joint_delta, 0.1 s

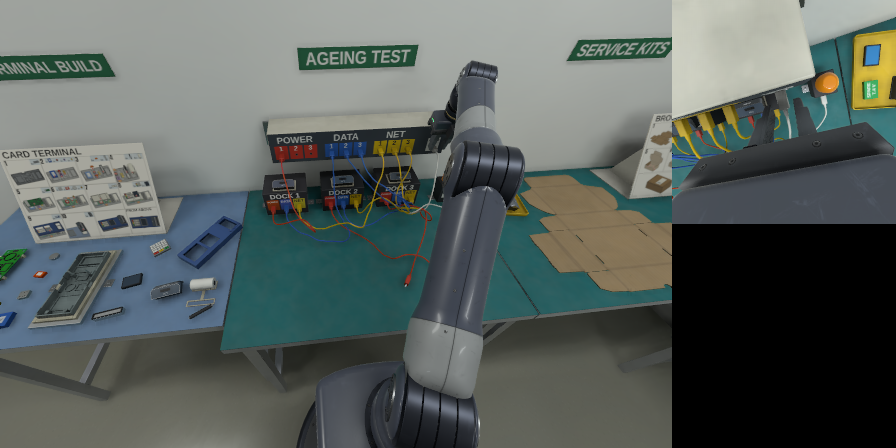R joints 23 56 23 8 82 -24, 706 -247 239, 35 0 -94, 0 -100 0, 29. Torso joints 429. Base. Head -6 47. Camera 21 144 654, 68 -7 -73, -10 -99 0

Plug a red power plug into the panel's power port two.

R512408636496455509500
